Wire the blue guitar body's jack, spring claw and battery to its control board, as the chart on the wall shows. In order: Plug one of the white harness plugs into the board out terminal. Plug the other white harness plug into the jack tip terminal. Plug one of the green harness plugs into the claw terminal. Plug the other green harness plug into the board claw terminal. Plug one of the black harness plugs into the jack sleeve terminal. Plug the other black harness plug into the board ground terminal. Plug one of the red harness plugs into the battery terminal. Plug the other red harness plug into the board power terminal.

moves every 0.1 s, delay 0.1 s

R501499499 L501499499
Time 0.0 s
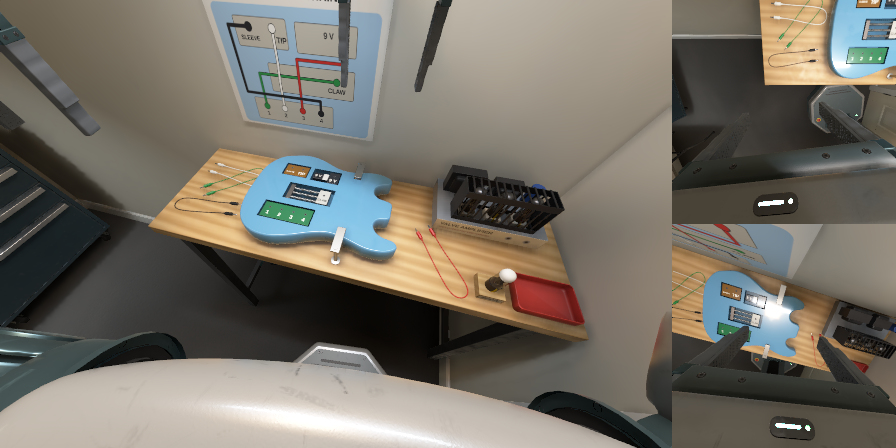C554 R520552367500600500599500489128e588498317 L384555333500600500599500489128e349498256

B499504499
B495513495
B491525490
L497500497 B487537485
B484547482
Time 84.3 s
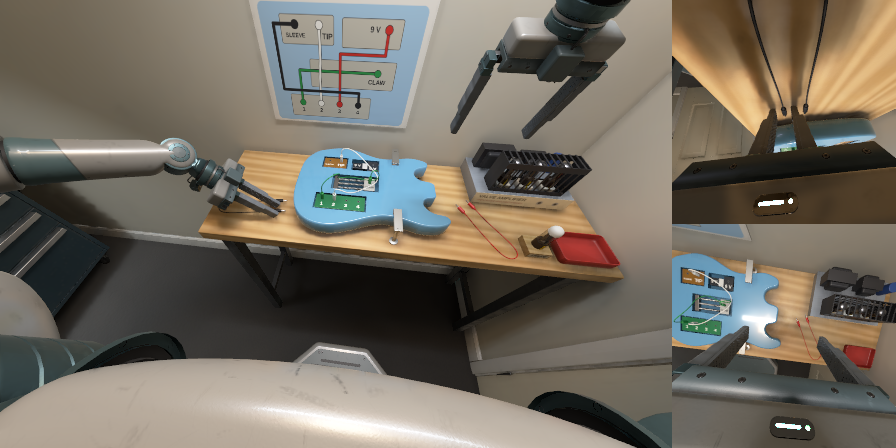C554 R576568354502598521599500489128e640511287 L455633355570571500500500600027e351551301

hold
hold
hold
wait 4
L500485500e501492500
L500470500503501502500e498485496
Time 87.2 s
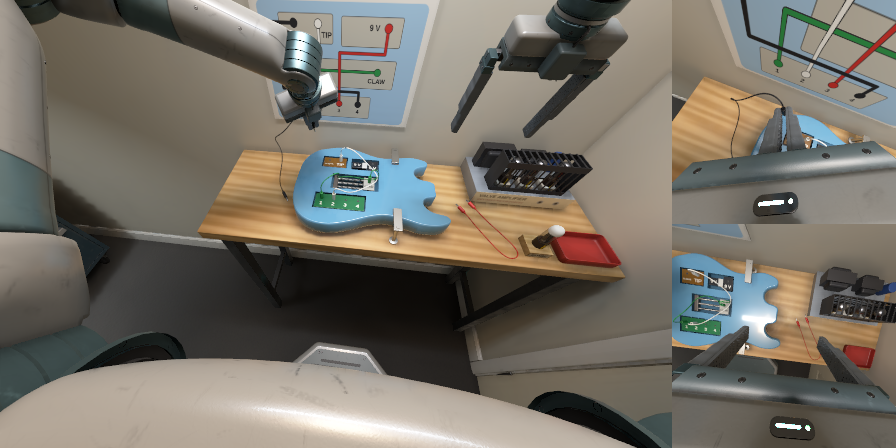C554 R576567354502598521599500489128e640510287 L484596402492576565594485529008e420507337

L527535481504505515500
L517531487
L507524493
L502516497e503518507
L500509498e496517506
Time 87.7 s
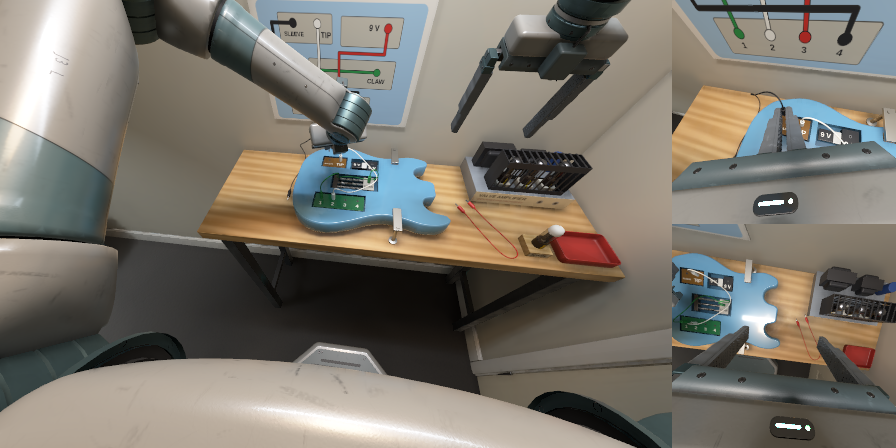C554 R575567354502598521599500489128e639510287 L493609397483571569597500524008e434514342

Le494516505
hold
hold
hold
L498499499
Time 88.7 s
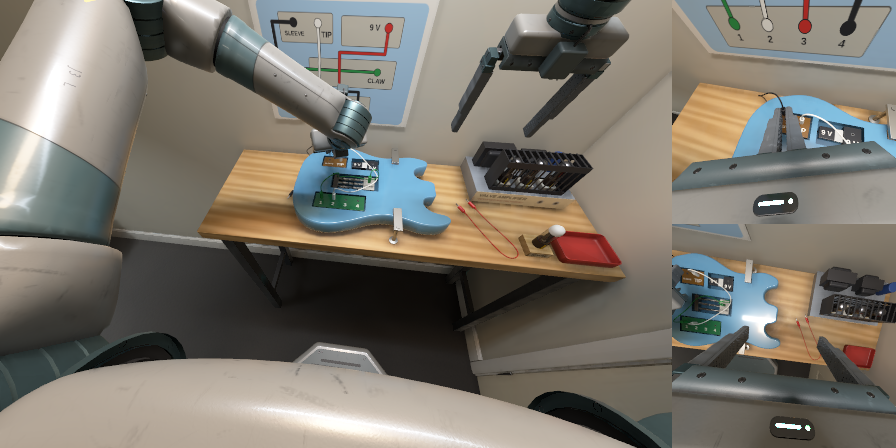C554 R576567354502598521599500489128e640510287 L494610397483571569597500524008e433517343

hold
hold
hold
L499483499
L499466499
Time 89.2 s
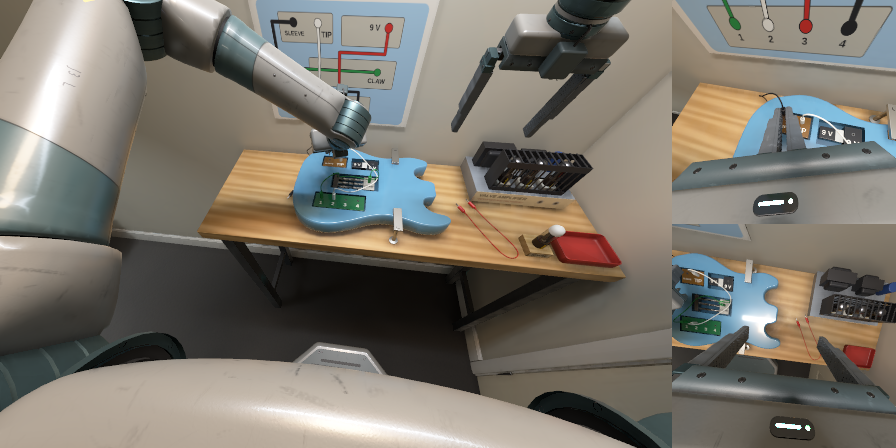C554 R576567354502598521599500489128e640510287 L493609397483571569597500524008e432517343

L498448499e490469488
L497437499e488463484
L495431498e486460481
L492429497e483461478
L487430494e479463477
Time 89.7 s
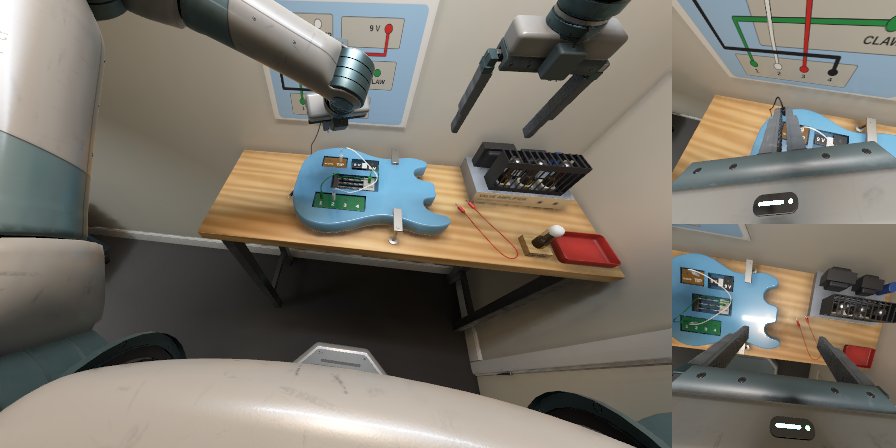C554 R576567354502598521599500489128e640511287 L492585397483571569597500524008e427502336

L481431492e474465475
L472434488e467468473
L465439484e462472471
L458445479e456477469
L453451476e452481468
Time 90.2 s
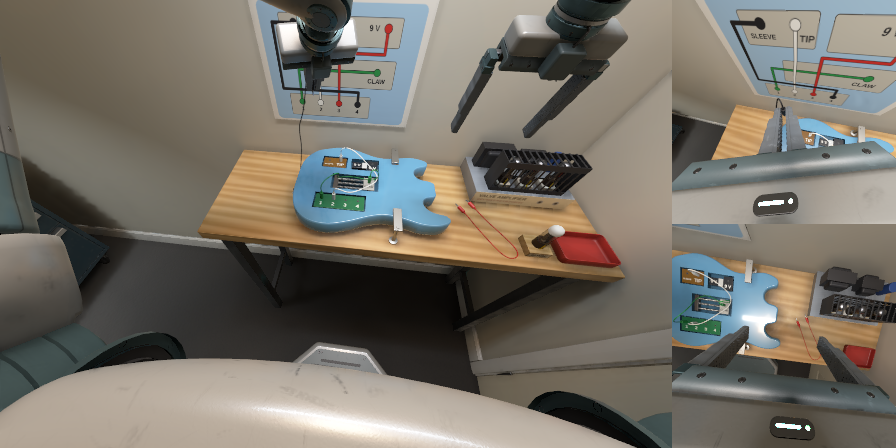C554 R576567354502598521599500489128e640511287 L481559392484571569597500523008e413488324

L448457474e448486466
L445462472e445491465
L442467471e444497463
L440471471e443502462
L438475472e442508461
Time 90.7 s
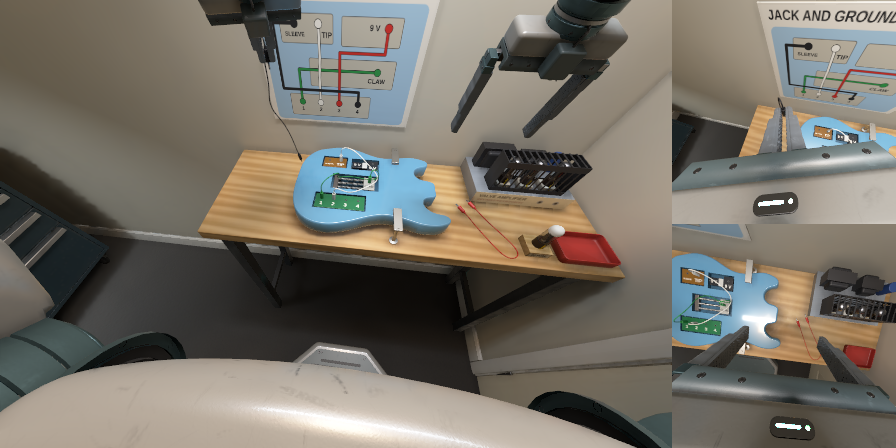C554 R576567354502598521599500489128e640511287 L459543381484571569597500523008e389484308

L437481474e443514462
L439493483
L447506494
L471522513
L499534528
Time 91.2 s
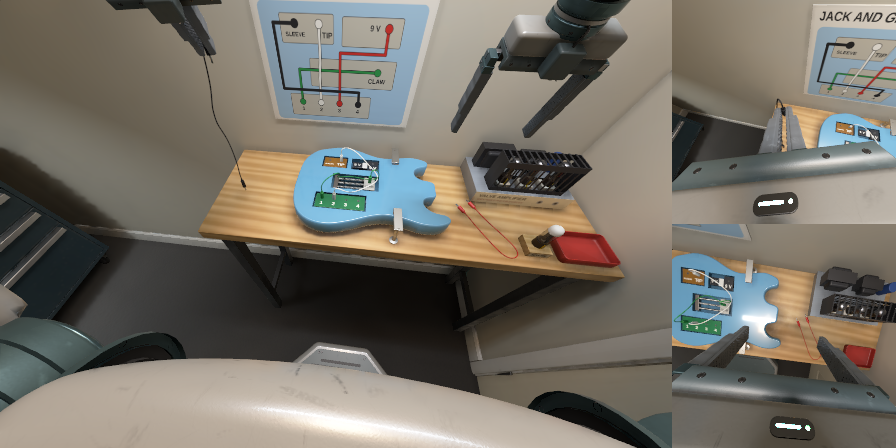C554 R576567354502598521599500489128e640511287 L437541376484571569597500523008e370493297

L522541538e525508537
L534543540e536505543
L540543538e542506545
L543543535e545509545
L545543533e547513545
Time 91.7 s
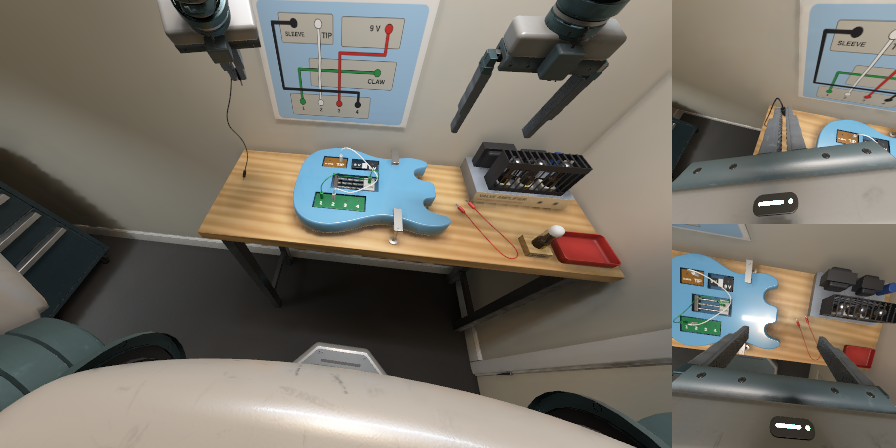C554 R576568354502598521599500489128e640511287 L448559391483571568597501524008e382496313

L547543531e549516544
L548544528e551519542
L550545524e552521539
L550546519e553523536
L551546513e553526534
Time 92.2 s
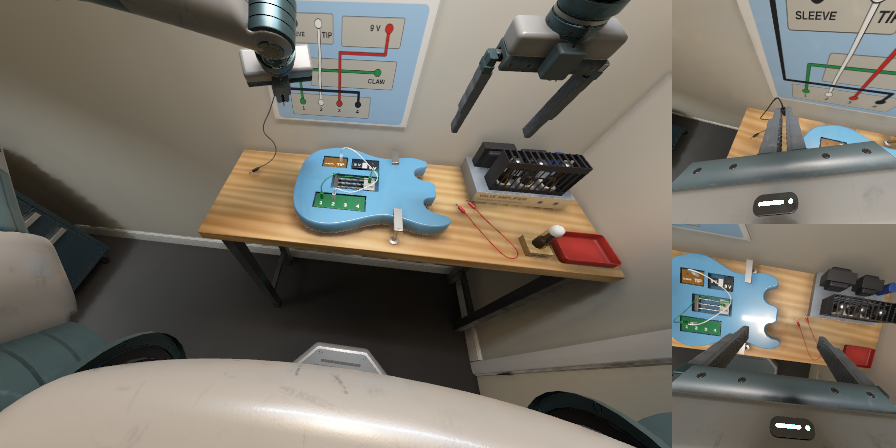C554 R576567354502598521599500489128e640510287 L468578403483571568597501524008e403503329

L551547503e552526530
L549548492e550526526
L546549481
L541549474
L531544477
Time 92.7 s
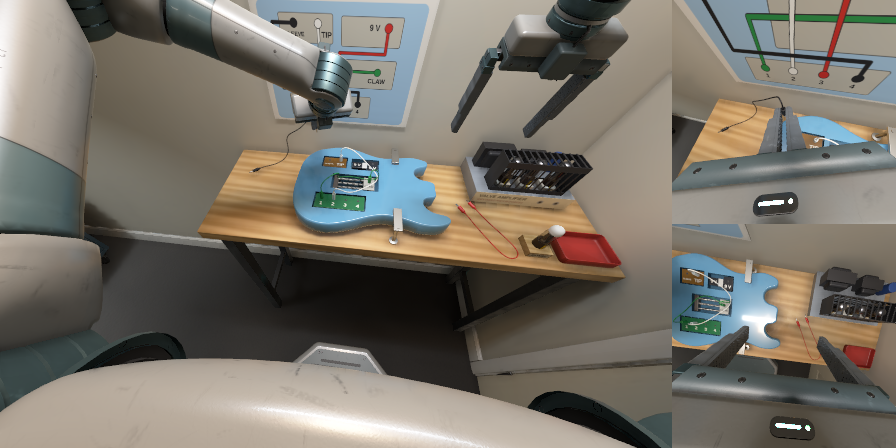C554 R576567354502598521599500489128e640510287 L487598401483571569597500524008e424513340

L521538483e526524512
L510527490
L504518495
hold
L499504499
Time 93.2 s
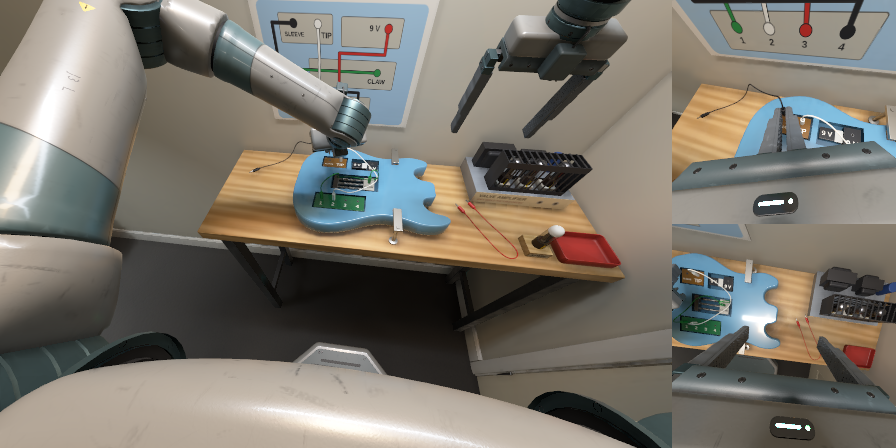C554 R576568354502598521599500489128e640511287 L493610397483571569597500524008e431520344

hold
hold
hold
hold
hold
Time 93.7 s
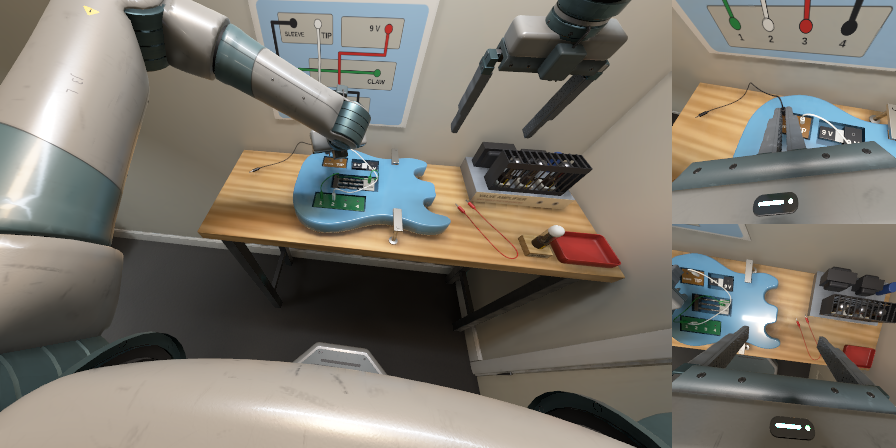C554 R576568354502598521599500489128e640511287 L493611397483571568597500524008e431521344

hold
L499499499
hold
hold
hold
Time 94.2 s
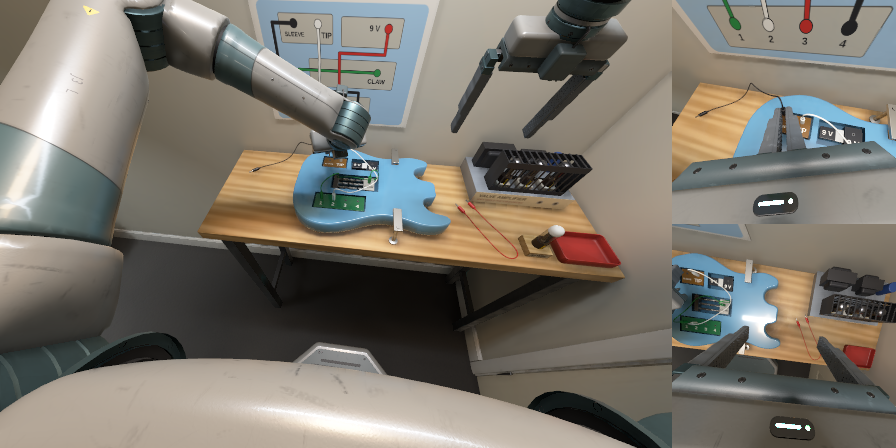C554 R576568354502598521599500489128e640511287 L493611397483571569597500524008e431521344

hold
hold
hold
hold
hold
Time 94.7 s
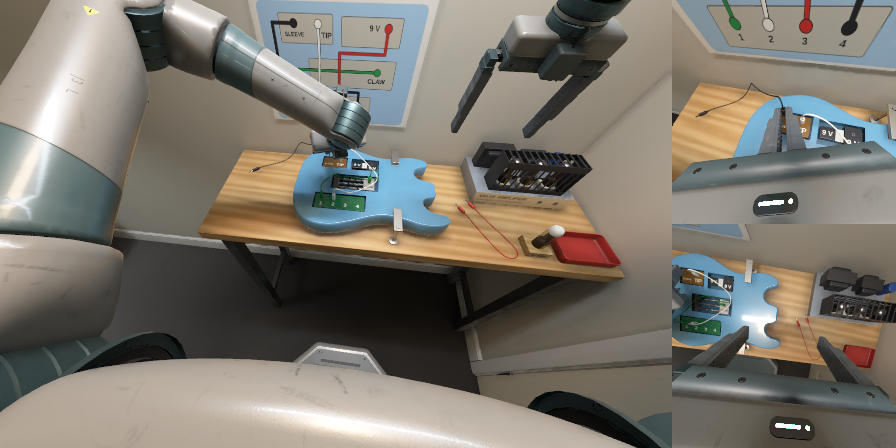C554 R576568354502598521599500489128e640511287 L493611397483571568597500524008e431521344

hold
hold
hold
hold
hold
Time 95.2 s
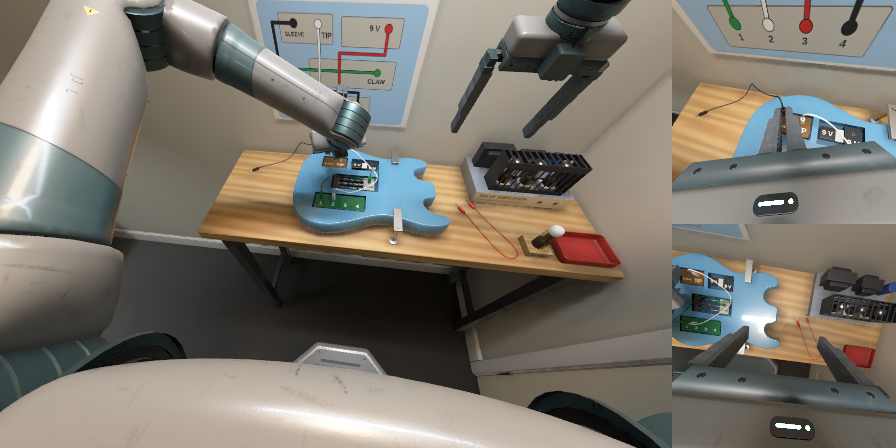C554 R576568354502598521599500489128e640511287 L493611397483571568597500524008e431521344

hold
hold
hold
hold
hold
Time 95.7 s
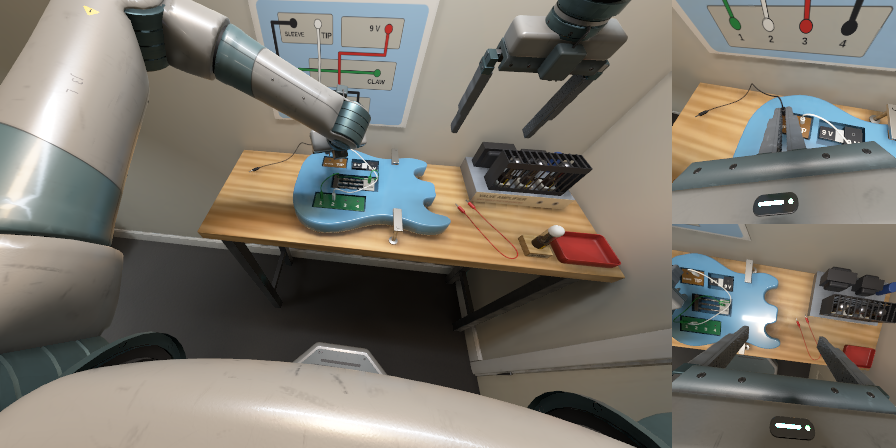C554 R576568354502598521599500489128e640511287 L493611397483571569597500524008e431521344

hold
hold
hold
hold
hold
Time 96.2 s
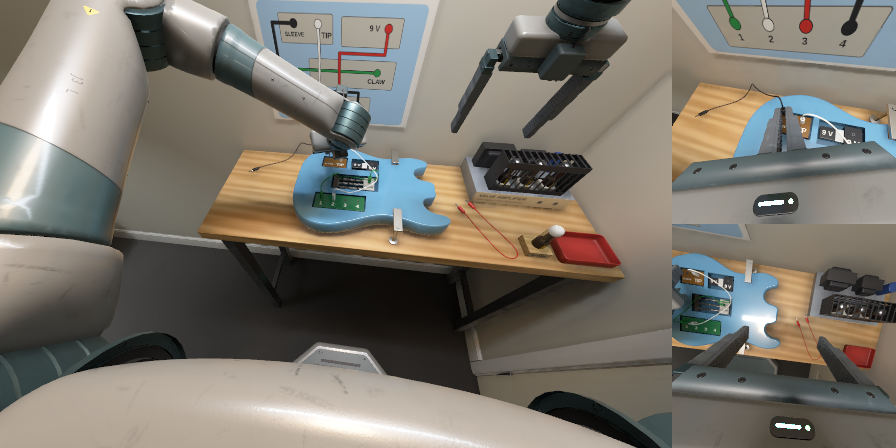C554 R576568354502598521599500489128e640511287 L493611397483571569597500524008e431521344

hold
hold
hold
hold
hold
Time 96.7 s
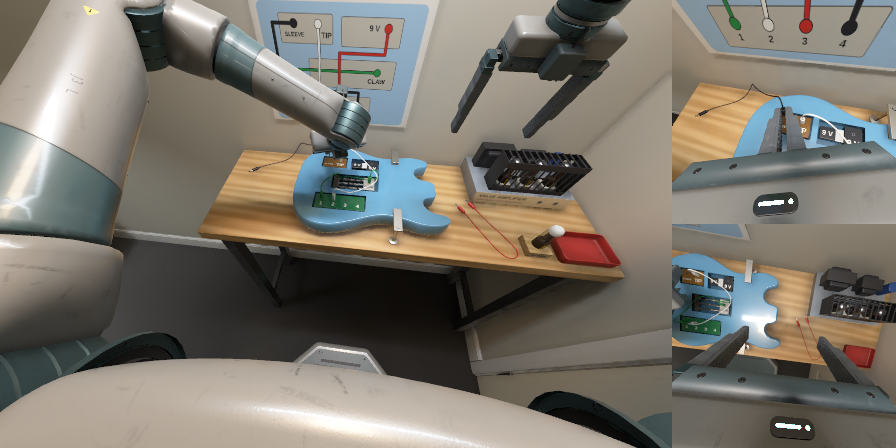C554 R576568354502598521599500489128e640511287 L493611397483571569597500524008e431521344

hold
hold
hold
hold
hold
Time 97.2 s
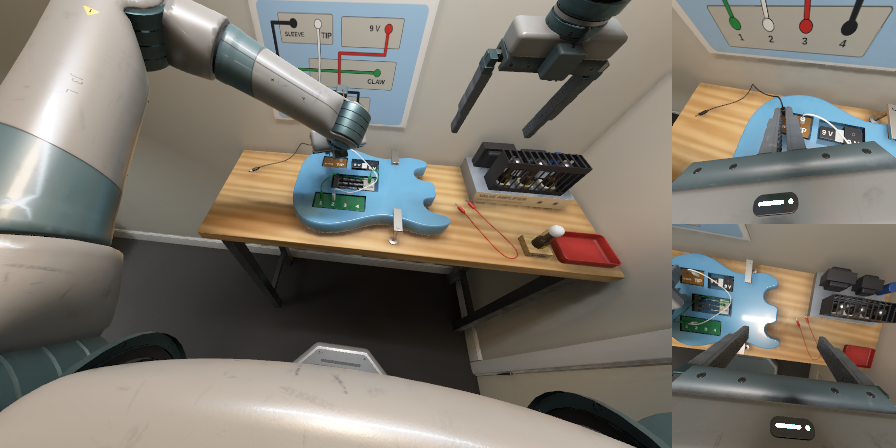C554 R576568354502598521599500489128e640511287 L493611397483571568597500524008e431521344

hold
hold
hold
hold
hold
